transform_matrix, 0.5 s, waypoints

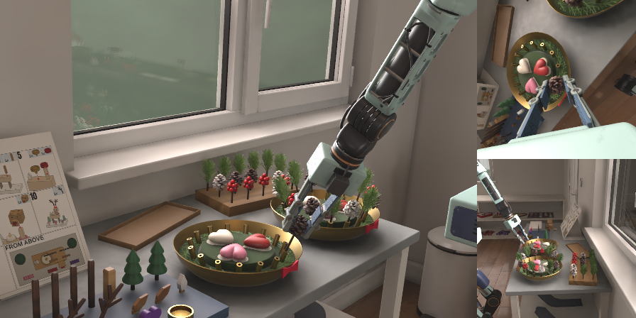R 371 237 123, 47 3 -88, -60 -72 -35, 33. Base. Camera -306 1209 596, 63 -72 -28, -74 -67 6
matrix: 0.647 -0.599 0.471 0.371 -0.691 -0.722 0.032 0.237 0.321 -0.346 -0.881 0.123; gripper: 0.033
base: 0.000 0.000 0.000

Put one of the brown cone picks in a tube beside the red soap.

matrix: 0.647 -0.599 0.471 0.373 -0.691 -0.722 0.032 0.238 0.321 -0.346 -0.882 0.117; gripper: 0.031
